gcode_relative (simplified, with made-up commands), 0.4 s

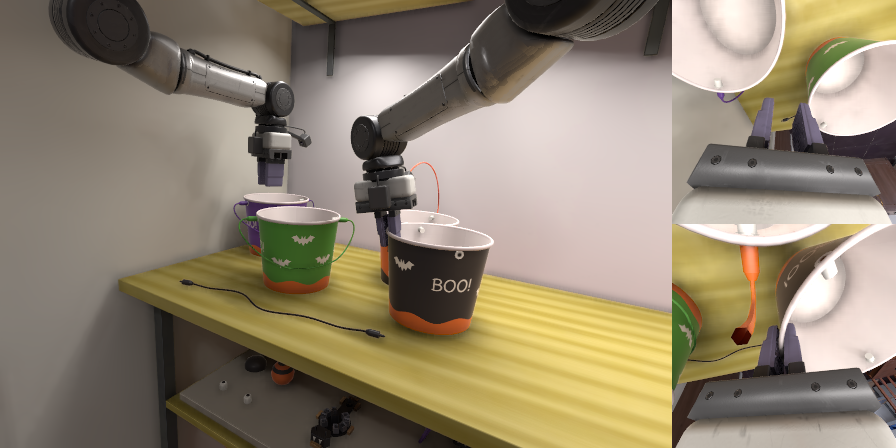R 165 -262 131, -10 -18 -98, -51 -84 20, 6. L 402 -46 200, 0 1 -100, -88 -47 0, 27. Base. Camera -407 -73 275, 97 -15 -21, -15 -99 6

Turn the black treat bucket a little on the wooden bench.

T1 G91 G1 X-27.4 Y-14.0 Z2.4 A0.0 B-0.1 C22.8 S7.0
